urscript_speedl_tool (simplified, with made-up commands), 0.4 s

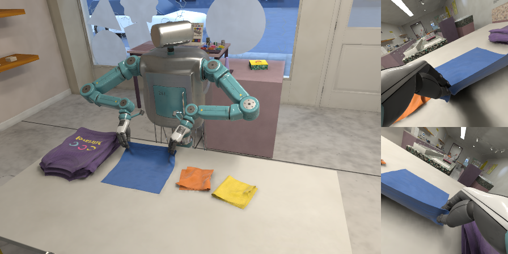R -359 757 1205, 17 95 -26, -36 -18 -92, 0, tips 16 41 125, 22 52 126, 5 45 124. L -127 753 1139, -37 93 -4, 27 15 95, 0, tips 13 -44 124, 22 -49 125, 4 -49 127. Base. Camera 1618, -2 48 88, 100 4 0

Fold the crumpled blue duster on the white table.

right: speedl(in_tool([-0.006, -0.045, 0.013, 0.02, -0.02, 0.01]), a=5)
right: rq_move(255)
right: set_thumb([0.000, 0.000, 0.000])
right: set_index([0.000, 0.000, 0.000])
right: set_middle([0.000, 0.000, 0.000])
left: speedl(in_tool([-0.007, 0.045, 0.018, -0.03, 0.00, -0.01]), a=5)
left: rq_move(255)
left: set_thumb([0.000, 0.000, 0.000])
left: set_index([0.000, 0.000, 0.000])
left: set_middle([0.000, 0.000, 0.000])
set_base([0.000, 0.000, 0.000])
